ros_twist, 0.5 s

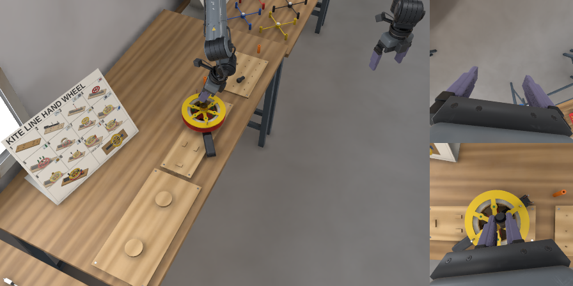R 232 -621 933, -25 -35 -90, -82 58 0, 21. L 463 -18 1118, 0 0 -100, 0 100 0, 94. Base. Camera 1260 -938 2097, -55 20 -81, 34 94 0

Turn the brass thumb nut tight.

right_twist: {linear: {x: 0.130, y: -0.088, z: 0.047}, angular: {x: -0.67, y: 0.22, z: 0.98}}
right_gripper: {position: 0.000}
left_twist: {linear: {x: 0.000, y: 0.000, z: 0.000}, angular: {x: 0.00, y: 0.00, z: 0.00}}
left_gripper: {position: 0.094}
cmd_vel: {linear: {x: 0.000, y: 0.000}, angular: {z: 0.000}}
